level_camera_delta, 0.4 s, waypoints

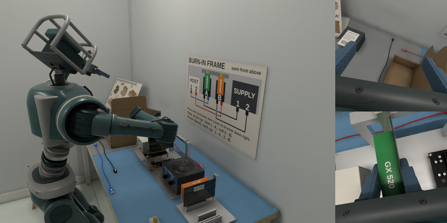R -37 548 1206, 56 78 28, 45 0 -89, 31. L -399 240 1477, 68 51 52, 61 -1 -79, 110. Base. Camera 669, 0 31 95, 100 0 0

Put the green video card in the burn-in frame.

R500507500500500500469 L500500500 B500500500
